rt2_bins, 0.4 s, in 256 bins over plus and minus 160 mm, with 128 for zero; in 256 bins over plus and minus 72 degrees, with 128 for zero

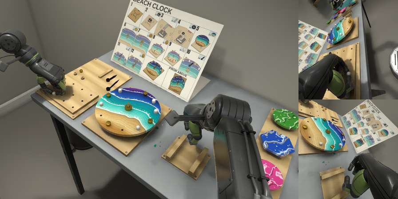R 555 -124 78, 0 0 -100, 52 85 0, 8, tips 18 31 106, 18 63 108, 7 44 74, -10 40 66, -21 39 60. L 329 328 8, -1 1 -100, -69 72 1, 2, tips 17 -34 106, 19 -58 107, 6 -43 71, -10 -40 64, -21 -39 58. Base. Camera 204 -349 571, 48 56 -68, 79 -61 6

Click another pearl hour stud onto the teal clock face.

0 128 129 128 128 128 128 235 128 128 128 128 128 128 128 128 128 128 128 128 128 128 128 132 119 167 128 128 128 255 128 127 127 128 129 128 128 128 125 128 128 125 129 128 126 128 128 128
